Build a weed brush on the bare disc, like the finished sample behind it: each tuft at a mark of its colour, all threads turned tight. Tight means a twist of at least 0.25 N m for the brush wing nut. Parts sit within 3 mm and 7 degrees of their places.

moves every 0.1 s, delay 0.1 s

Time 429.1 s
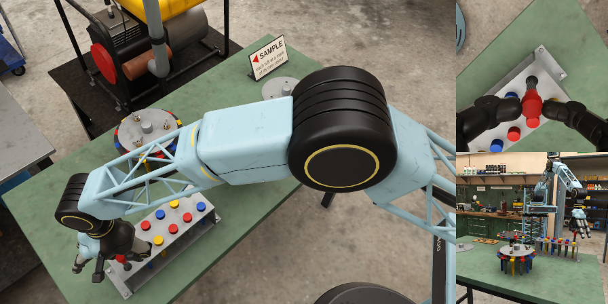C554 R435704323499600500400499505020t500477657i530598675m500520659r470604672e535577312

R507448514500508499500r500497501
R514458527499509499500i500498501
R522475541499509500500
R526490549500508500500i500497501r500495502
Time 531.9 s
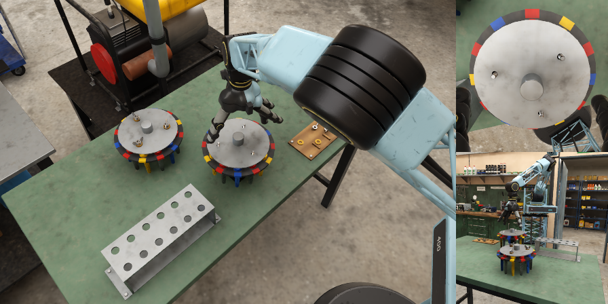C554 R508704419500600500591500542152t500408676i530624657m500590678r470625657e539575325

R507499503500498500500t500502500m500497500
R521499509500497500500t500506500m500493500
R537499515500495500500t500509500m500490500
R549499520500494500500t500511499m500490499
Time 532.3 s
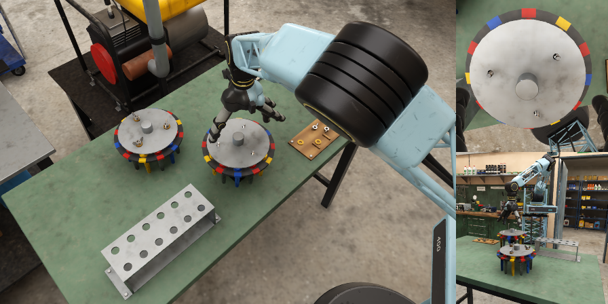C554 R516704422500600500589500545146t500414677i530624657m500583679r470622659e542573328

R555499522500493500500t500509499m500490499
R556498522500493500500t500508499m500490499
R556498522500492500500t500507500m500489500
R556499522500492500500t500507500m500489500
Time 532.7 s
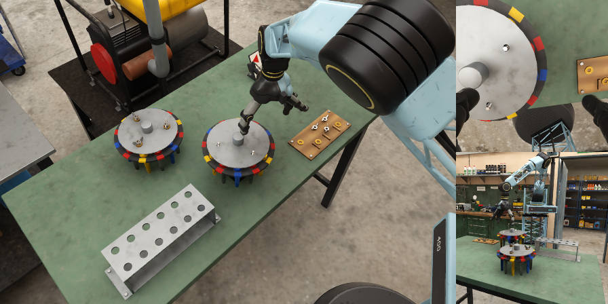C554 R538703431499600500584501555123t500424676i530624657m500570678r470622660e551567337

R555505522500493499500t500507500m500489500
R553514521500494499500t500507500m500488500e514501527
R549523520501494499500t500508499m500488500e512506530
R547528519501494500500t500508499m500488500e512509533
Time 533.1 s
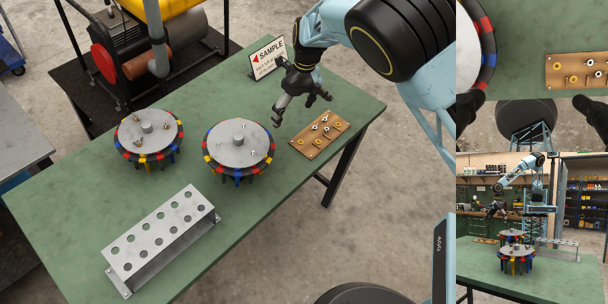C554 R557707438500600500579500562105t500431676i530624657m500559678r470622660e558566349

R539525516500495500500t500509500m500489499
R529519511500497500500t500509500m500495500
R516511506501498500500t500509500m500496499
Rt500510500
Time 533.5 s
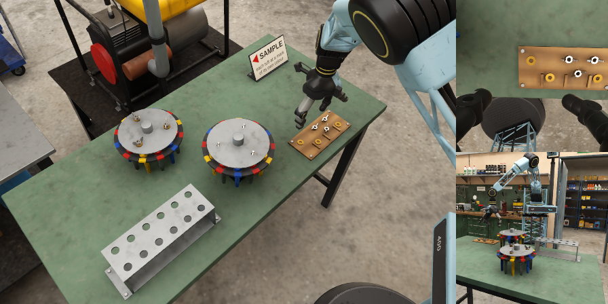C554 R572717444500600500574500567083t500441676i530624657m500548677r470622660e562569359

Rt500509500
Rt500499500m500497499
R500500500t500504500i500499501m500489499r500501499
R501501501500499500500t500502500i500500499m500498497r500503497
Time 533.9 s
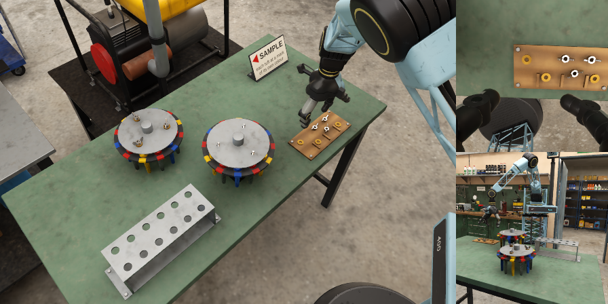C554 R572717444500600500574500567075t500447676i530624657m500545676r470622660e562569359

R504503503500495500500t500506498m500497493
R508506506500490500500t500508493i500501499m500497488
R513509509500486500500t500511488m500493487
R515511511500483500500t500511484m500491490
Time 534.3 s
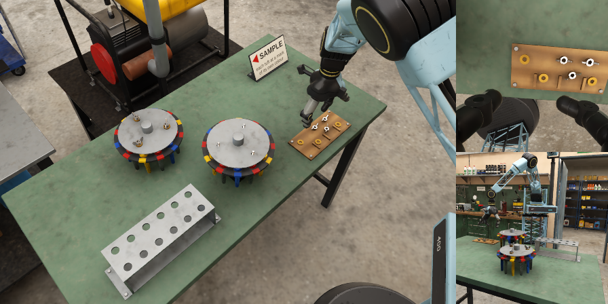C554 R575719446500600500566500576058t500455671i530621660m500536665r470621660e565570363

R517512512500481500500t500511487m500490495
R516512512500481500500t500508492m500490498
R516512512500481500500t500506497m500495500
R516512512500481500500m500496500
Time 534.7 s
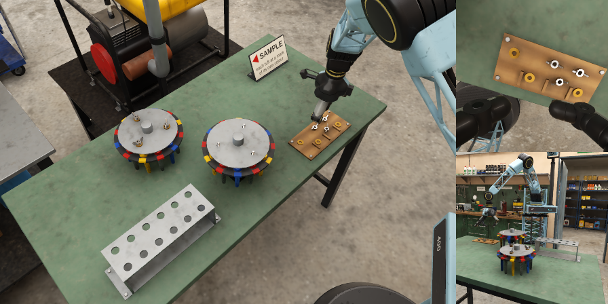C554 R581723450500600500546500589037t500467658i530623659m500526660r470621660e571572371

R516512511500481500500t500503500m500498500
R517511511501481500500t500504501
R516511512501482501500t500505501
R516512512500482501500t500503501
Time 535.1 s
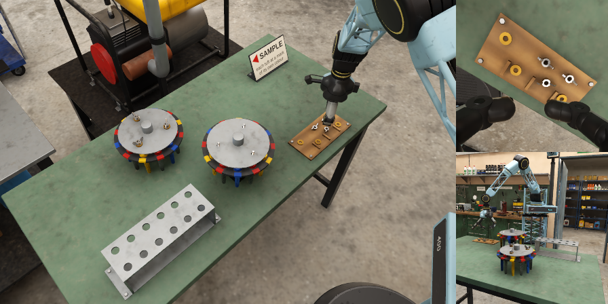C554 R588729456500600500517500599030t500471657i530623659m500524660r470621660e578574378

R517512512500481500500t500504499i500500499m500496498r500502498
R517512512500481500500t500502500i500502498m500499500r500504497e514508516
R516512512501481500500t500501499i500502498m500497499r500503497
R516512512501482500500t500500501i500503497m500502501r500504496
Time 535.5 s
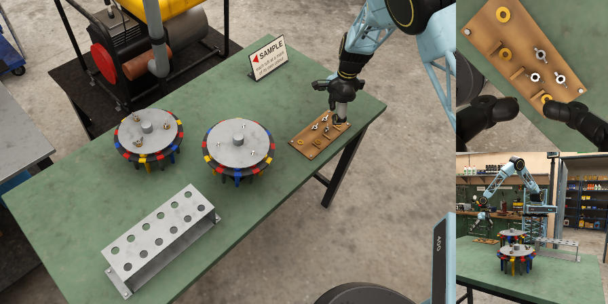C554 R595734461500600500490500600025t500474657i530621661m500522659r470623659e584577385

R516512511500482500500i500505496
R517512512500481500500
R515517511500481500500
R514522510500484500500
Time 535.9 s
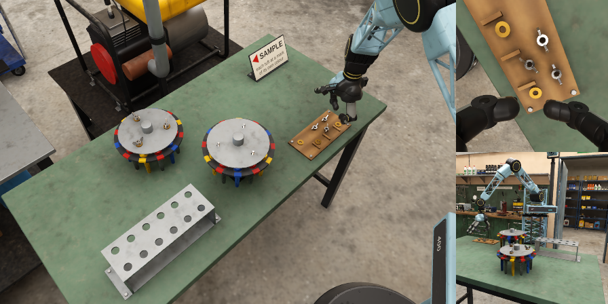C554 R601739465500600500467500594027t500474658i530622659m500523660r470625657e592581392

R510523507501489500500
R505519503
R501511501
R500504500500500500500
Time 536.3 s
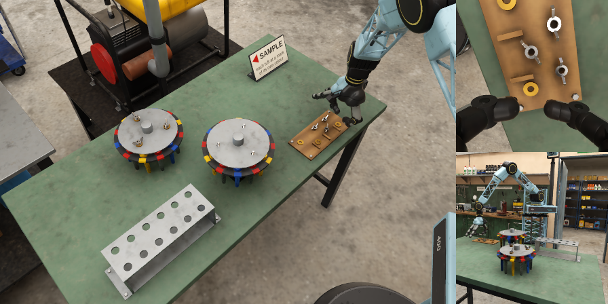C554 R604747467500600500455500589027t500474658i530623658m500524660r470625657e595586397

hold
hold
hold
hold
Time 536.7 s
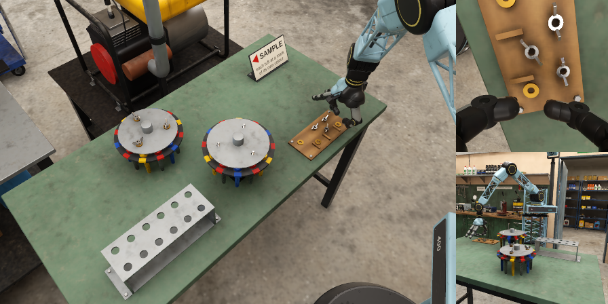C554 R605748467500600500455500589027t500474658i530623658m500524660r470625657e595586397

R499509499
R498518499
R498521499
R499517500t500503500i500502498m500498500
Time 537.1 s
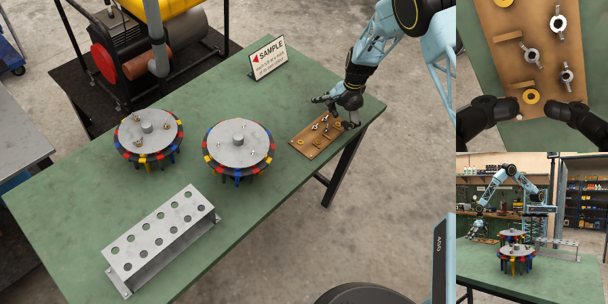C554 R604754467501600500455501589027t500474658i530623658m500524660r470625657e594590399

R501510499t500506500m500495500
R501504500
Ri500502498m500495500
Rt500503500m500495500
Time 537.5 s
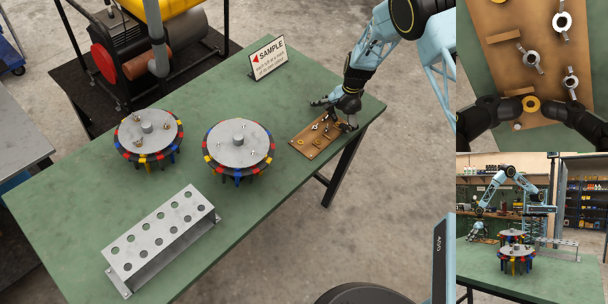C554 R604756467500600500455500589016t500479658i530622659m500518660r470625657e595592400

Rt500503500m500495500
Rt500499500m500499500
R500501499t500501498i500501499m500497498r500497502
Ri500497503m500495497r500493506
Ri500495504m500496498r500493506
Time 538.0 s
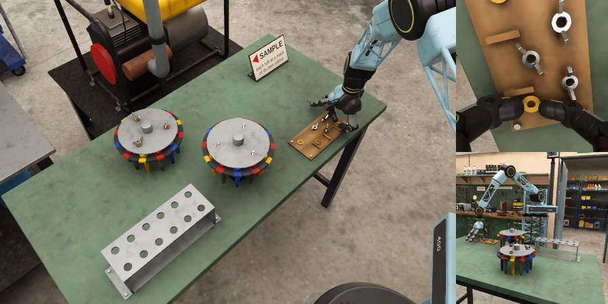C554 R604756467500600500455500589015t500479658i530621660m500517660r470622659e595592400

Rt500503499i500494505m500495498r500493506
R500499500i500495504r500492506
R500497500i500494504r500492506
R500493500i500496503r500492505
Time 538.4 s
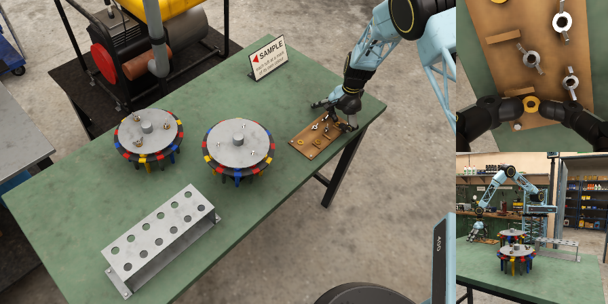C554 R604755467500600500455500589015t500479658i530613667m500517660r470612667e595592400

R500488500r500492505
R498479499t500502499i500498501m500497499
R495470498i500501499r500499501
R482466493500498500500r500502499
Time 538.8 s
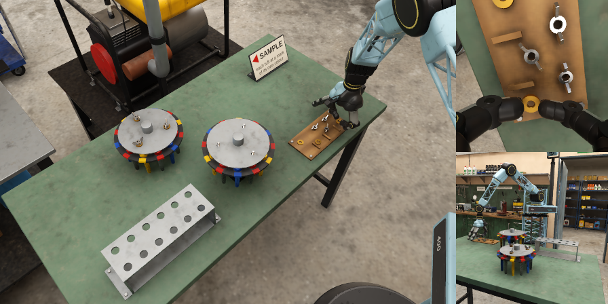C554 R603748467500600500455500589015t500479658i530611668m500517660r470606670e594586397

R467467488500497500500i500500499r500503498
R456472484500496500500e474480473
R452475482499496500500
R452477481499496500500
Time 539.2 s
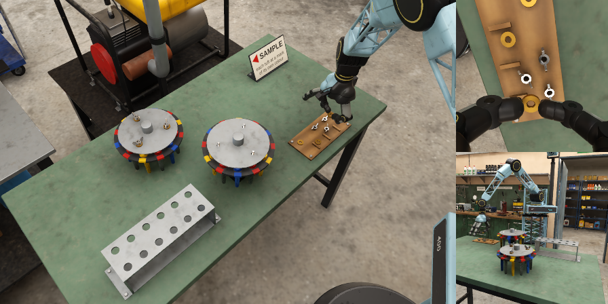C554 R585735460500600500450500587015t500479658i530611667m500517660r470609669e586577386

R452478482500496500500
R451478482500496500500
R451478482499496500500i500500501r500501499
R451478483499496500500
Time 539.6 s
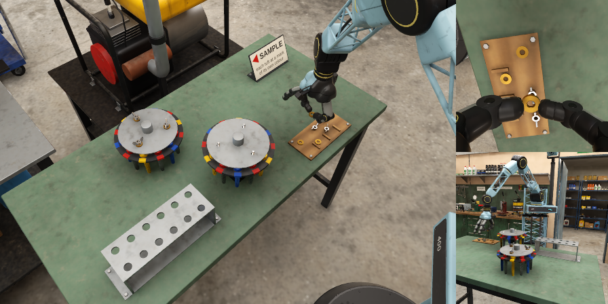C554 R565726453500600500445500584015t500479658i530611667m500517660r470609668e577572376

R452478482500496500500
R452478482500496500500
R452477482500496500500
R452478482500496500500i500501499
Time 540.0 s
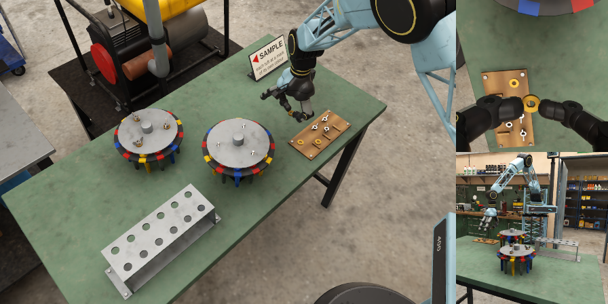C554 R548718447500600500441500581015t500479658i530611668m500517660r470610668e570568366

R451478482500496500500
R451480482499496500500e482499477
R451483482499496500500i500499500
R451493482500497500500
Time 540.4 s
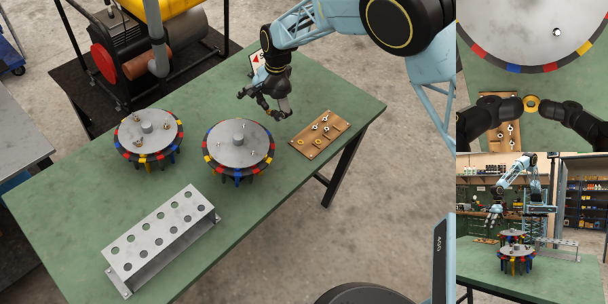C554 R528710440500600500437500578015t500479658i530611667m500517660r470610668e563567357

R453502483500497500500
R465509487
R479510493
R491506497
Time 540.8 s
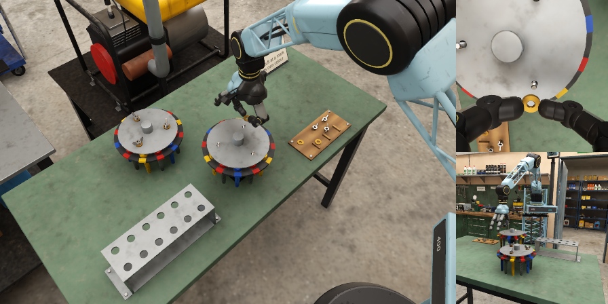C554 R514712435501600500435501576015t500479658i530610668m500517660r470610668e556571354

hold
hold
hold
R501506500
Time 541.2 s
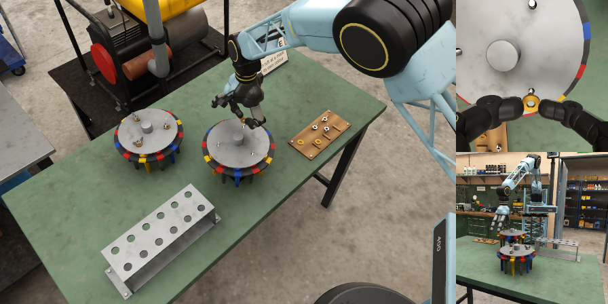C554 R513712434500600500435500576015t500479658i530610668m500517660r470610668e556572354

R501512500
R500515500
R500513500
R500510500
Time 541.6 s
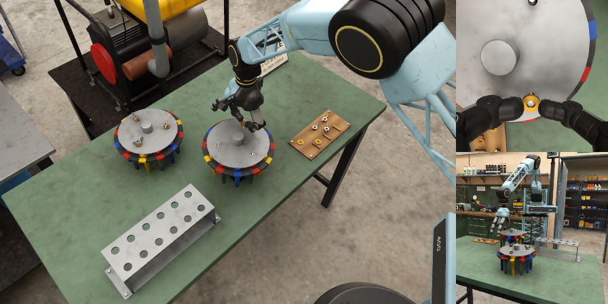C554 R513717434500600500435500576015t500479658i530610668m500517660r470610668e555574355

R500509500
R500506500
hold
hold
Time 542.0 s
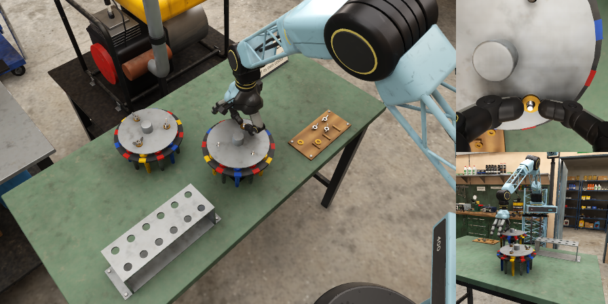C554 R513720434500600500435500576015t500479658i530610668m500517660r470610668e554575356

R500499500
R500499500t500501500m500499500
R500497500t500499500m500501500
R500494500
R500483500t500498500m500502500
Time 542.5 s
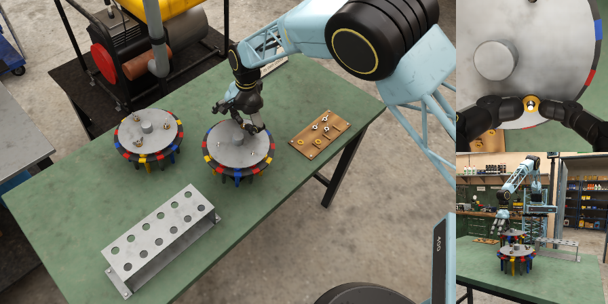C554 R513719434500600500435500576016t500479658i530610668m500517660r470610668e554575356

R503471500i500505496m500502500r500505497
R516465502t500496500i500510493m500505500r500509494
R532471505i500510493m500505500r500510493
R545488509i500509493r500509493
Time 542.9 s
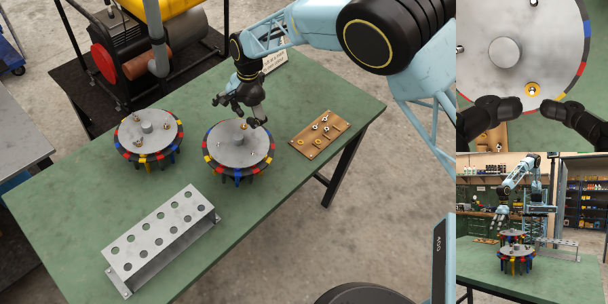C554 R517708435500600500435500576021t500476658i530616663m500521660r470616664e560567353

R552505510500499500500i500506495r500507495
R552521509
R549529509r500503498e512504520
R547536508e509509523
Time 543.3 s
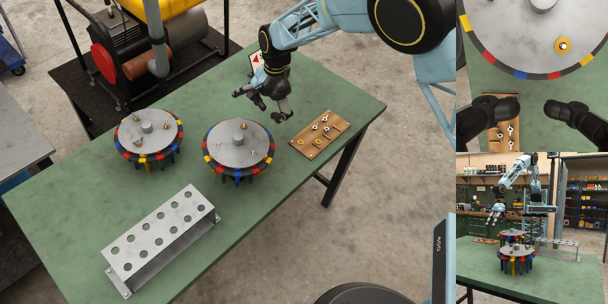C554 R537711438500600500434499575026t500474658i530623658m500524660r470624658e568564359

R546537509i500501499e511511525
R546537509500499500500e513512528
R546537508
R545536508
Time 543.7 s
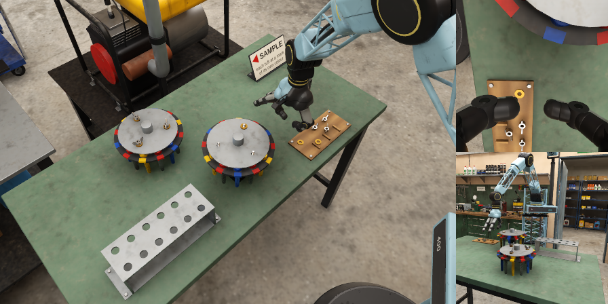C554 R556726442500600500433500575027t500474658i530624657m500524660r470623658e573569370

R545536508
R545535508r500502498
R543534507
R532526506500499500500
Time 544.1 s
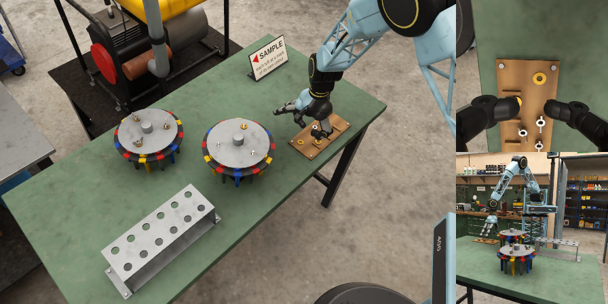C554 R574741445500600500433500575027t500474658i530625657m500524660r470623658e582576383

R521518504
R510508502
hold
hold
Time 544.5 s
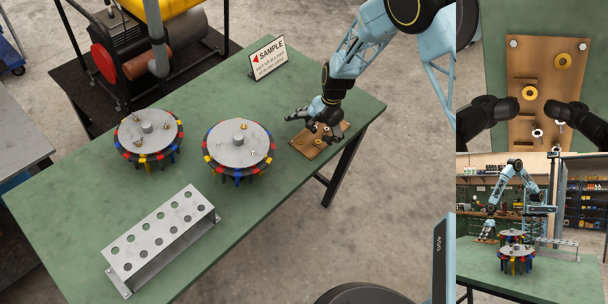C554 R582748446500600500433500574027t500474658i530625657m500524660r470623659e585578387

hold
hold
R500509500
R501518500
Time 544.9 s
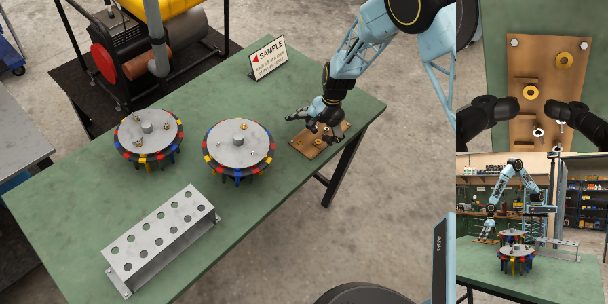C554 R582748446500600500433500574027t500474658i530625657m500524660r470623659e585579387

R501521500
R500516501t500502500m500498500r500502498
R500509499t500505500m500494500
R500504499
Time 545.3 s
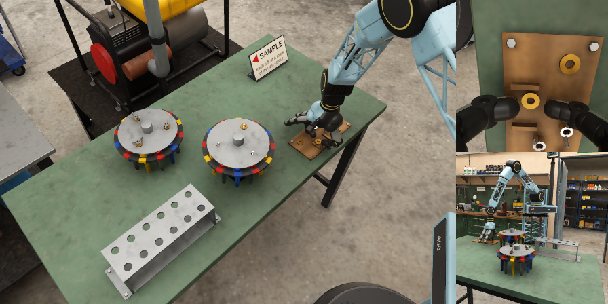C554 R582756446500600499433501574024t500475658i530625657m500522661r470622659e585584391

R500501500t500504500m500494500
Rt500504500m500494500
Rm500494500
Rt500500499i500499501m500498499r500502498
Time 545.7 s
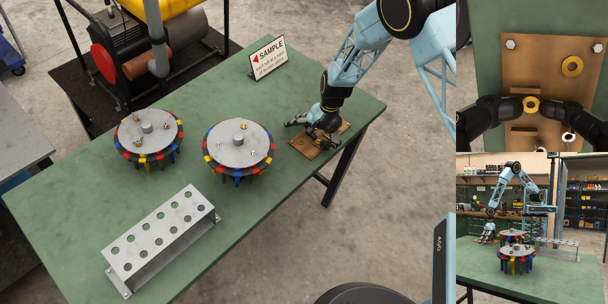C554 R582756446500600500433500574015t500478659i530625657m500517661r470622659e585584391

Rt500502497i500496504m500495496r500499501
Ri500493506r500495504
Rt500504498i500493506m500494498r500493505
Ri500492506r500493505
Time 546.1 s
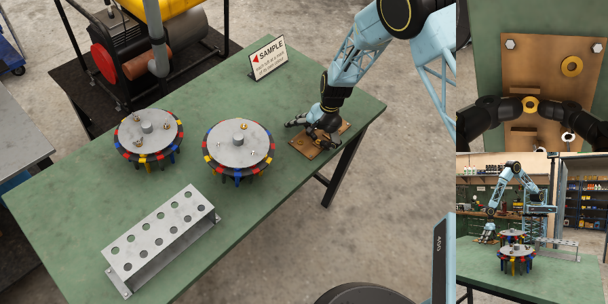C554 R582756446500600500433500574015t500478658i530620661m500516660r470619662e585584391

R500498500i500492506r500492506
R500497500i500492506r500492505
R500494500i500492505m500494497r500492505
R500489500i500492505r500495503
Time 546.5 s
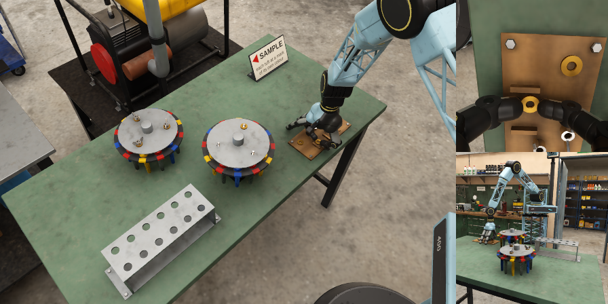C554 R582755446500600500433500574015t500478658i530610668m500516661r470607670e585583391

R499478499i500493504r500495503
R496468498i500493504r500495503
R485460494500501500500
R473457490e484474466
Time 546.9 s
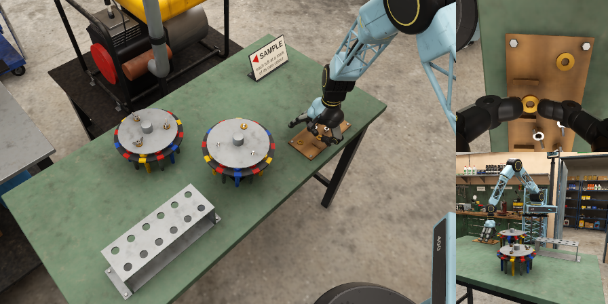C554 R581745446500600500433500574015t500478658i530603672m500516661r470603673e585575384

R464458487500501500500
R460460486500502500500
R460461486
R459462486499502499500
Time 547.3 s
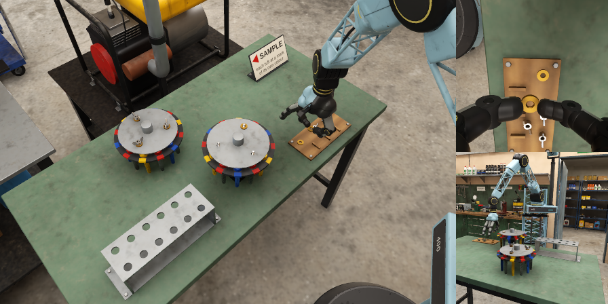C554 R567728441499600501435499576015t500478658i530601673m500516661r470602673e578565369

R458462485
R457464485499502499500
R455470484500502500500
R451478483500502500500
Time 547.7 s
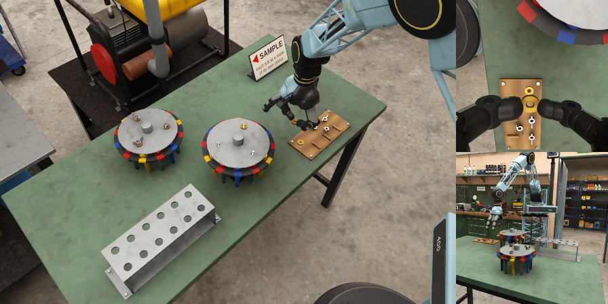C554 R547712434500600500437500578015t500478658i530601673m500516661r470602673e572560356

R448488481500502500500
R446495481500502500500
R446499481499503500500e473511482
R445500481
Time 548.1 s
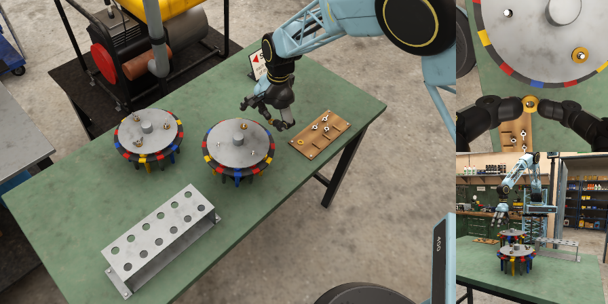C554 R528709428500600500439500579015t500478658i530601673m500516661r470602673e562562348

R445500481500502500500
R446501481500502500500
R447502482500503501500
R451506482
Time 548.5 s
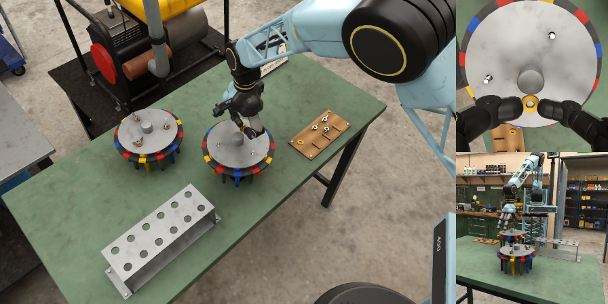C554 R506709420501600500442501581015t500478658i530601673m500516661r470602673e552568343

R463509487
R478510492
R490506497
R497502499
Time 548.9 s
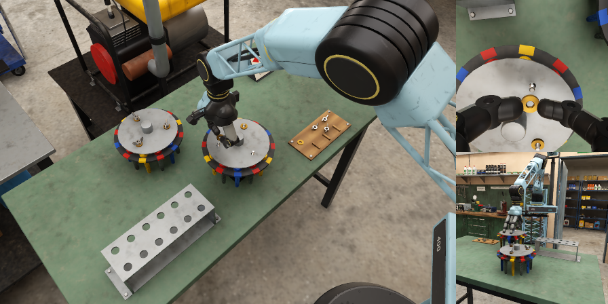C554 R492713416500600500443500582015t500478658i530601673m500516661r470602673e547573341

hold
hold
hold
hold
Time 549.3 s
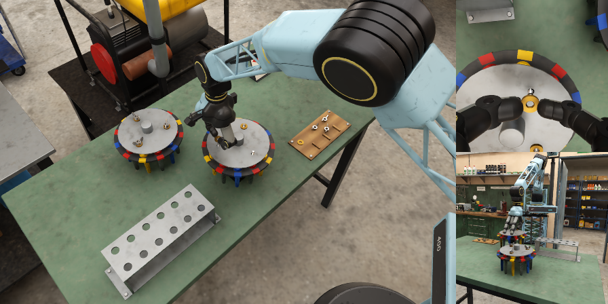C554 R492713416500600500443500582015t500478658i530601673m500516661r470602673e547573341

R500505500
R500511500
R500514500
R500513500
R500511500
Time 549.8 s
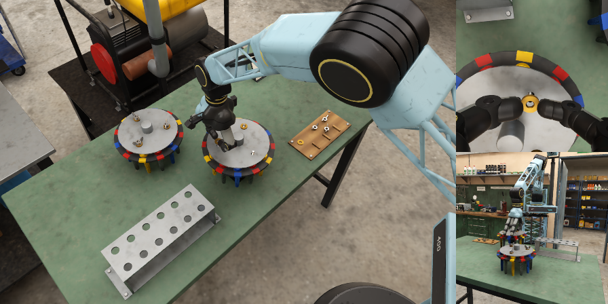C554 R492717416500600500443500582015t500478658i530601673m500516661r470602673e546575342

R500510500
R500506500
hold
R500500499
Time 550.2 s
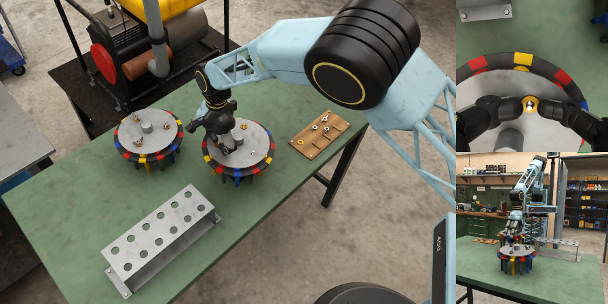C554 R492720416500600500443500582015t500478658i530601673m500516661r470602673e545577343

hold
hold
R500499500t500502499m500497498
R500498500t500500499m500499500
R500497500t500499500m500501500
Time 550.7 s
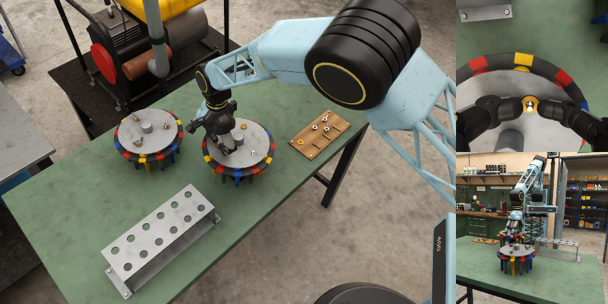C554 R492720415500600500443500582015t500478658i530601673m500516661r470602673e545577343

R500495500
R500483500t500498500m500502500
R503470501500501500500t500499500i500510494m500503500r500509494
R515465506500503500500t500496500i500516490m500506500r500515490
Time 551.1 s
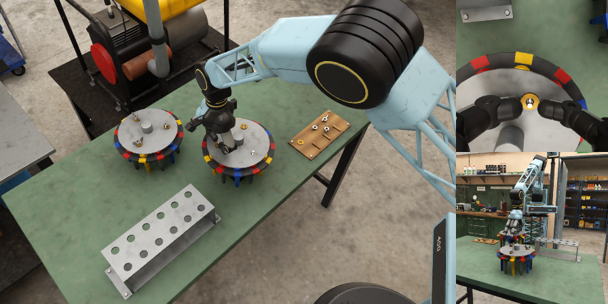C554 R492713416500600500443500582018t500476658i530602673m500518661r470603673e547573341

R530471513500505499500i500516489m500506500r500516489
R544484519500507499500t500498500i500514490r500514490e517483503
R552494521500509500500i500510492r500510492e517486508
R555500523500509500500
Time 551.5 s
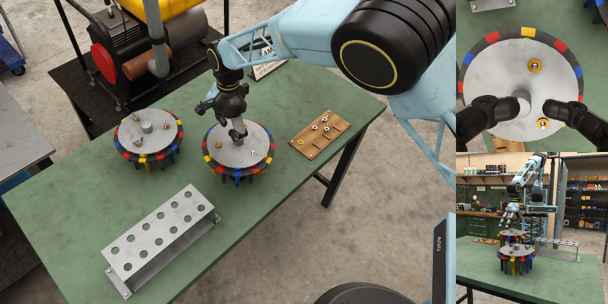C554 R508705422500600500451500587026t500474658i530621660m500523661r470621660e555565342

R555502523500509500500r500504497
R554509523499510499500i500502498m500500499
R551516521500511499500
R547528520500511499500
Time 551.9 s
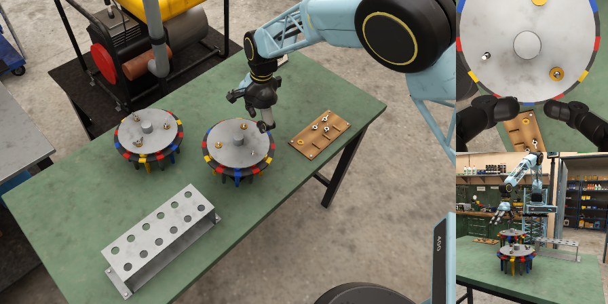C554 R527708430500600500462500592026t500474658i530624657m500523660r470625657e561563349

R542536517500512500500
R539542516500512500500
R537544516500512500500
R536544516500511500500
